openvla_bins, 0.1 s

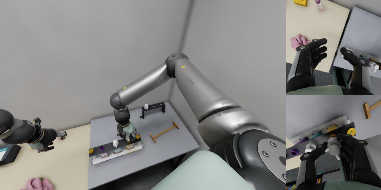R -94 261 665, 4 75 66, 100 -4 -1, 29, tips 0 -22 145, 23 17 145, 0 25 147, -23 16 145. L -448 237 550, -17 49 85, 85 -37 38, 35, tips 0 28 144, 23 -25 147, 0 -25 146, -23 -25 146. Base. Camera 1660, 0 -75 -66

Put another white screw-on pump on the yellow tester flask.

128 132 132 127 128 128 29 128 128 128 128 128 128 128 128 128 128 128 128 128 128 128 128 128 128 71 128 128 128 128 128 128 128 128 128 128 128 128 128 128 128
